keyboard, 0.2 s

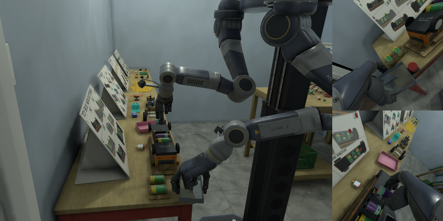R -16 395 973, 3 98 -20, -16 20 97, 21, tips 15 28 124, 23 64 125, 6 64 125, -10 43 57, -22 42 52. L 91 484 618, 0 100 0, 100 0 -4, 68, tips 13 -6 124, 23 -88 125, 7 -89 125, -10 -43 56, -22 -42 51. Base. Camera 530, 1 34 94, 100 -2 0

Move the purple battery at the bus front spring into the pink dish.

R> a14 r5 w38 i3 q12 j1 x15 L> x15
